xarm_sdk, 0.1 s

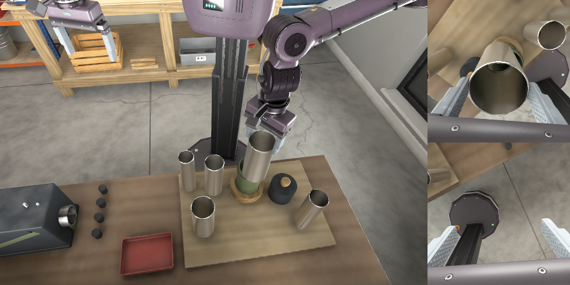R 406 -293 498, 0 0 -100, 0 -100 0, 110. L 460 178 340, 1 0 -100, -50 -87 0, 75. Base. Camera 901 136 860, -61 -13 -78, -22 97 2
right.set_servo_cartesian([405.8, -293.1, 497.6, -179.9, 0.1, 0.0])
right.set_gripper_position(850)
left.set_servo_cartesian([459.8, 178.0, 339.5, -179.9, -0.4, -30.0])
left.set_gripper_position(581)
base.move(0.0, 0.0, 0.0)

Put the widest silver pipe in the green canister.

right.set_servo_cartesian([406.6, -293.2, 497.6, -179.9, 0.1, 0.0])
left.set_servo_cartesian([432.7, 170.5, 337.0, -180.3, 0.0, -30.0])
left.set_gripper_position(505)
base.move(0.1, -0.1, 0.0)
